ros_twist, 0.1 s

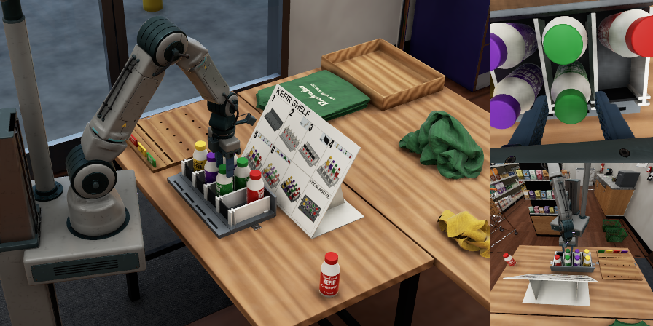R 431 193 123, 0 0 -100, 35 -94 0, 50. Base. Camera 150 -1624 1438, 15 80 -58, 98 -19 0

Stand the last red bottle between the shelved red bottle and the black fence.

twist: {linear: {x: 0.007, y: -0.020, z: 0.119}, angular: {x: 0.00, y: 0.00, z: 0.00}}
gripper: {position: 0.050}
cmd_vel: {linear: {x: 0.000, y: 0.000}, angular: {z: 0.00}}
